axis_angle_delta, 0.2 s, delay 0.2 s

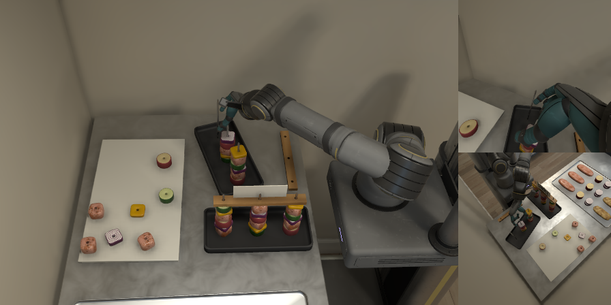R 464 -131 168, 52 -4 -85, -10 -99 -1, 39, tips 13 3 104, 13 75 105, 5 36 62. Base. Camera 486 774 1055, -3 -66 -75, -100 3 1

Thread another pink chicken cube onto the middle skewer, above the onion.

position: 9.8 2.7 0.6; rotation: 0.07 -0.20 0.98 19.4; gripper: 3.9; thumb: 0.0 0.0 0.0; index: 0.0 0.0 0.0; middle: 0.0 0.0 0.0
base: 0.0 0.0 0.0
